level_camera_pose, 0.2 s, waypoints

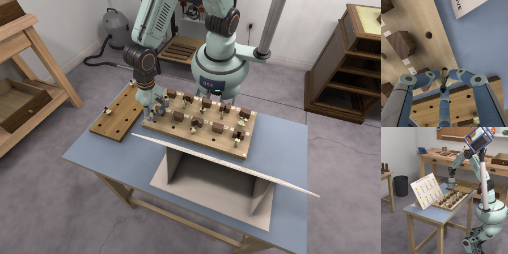R -151 561 496, 0 100 0, -96 0 -29, 20, tips 0 -18 146, 15 9 146, -16 10 146. Base. Camera 612, -1 79 61, 100 1 0
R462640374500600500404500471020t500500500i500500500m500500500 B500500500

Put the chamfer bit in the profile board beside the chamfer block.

R462640374500600499404500471005t500510495i487493493m513492493
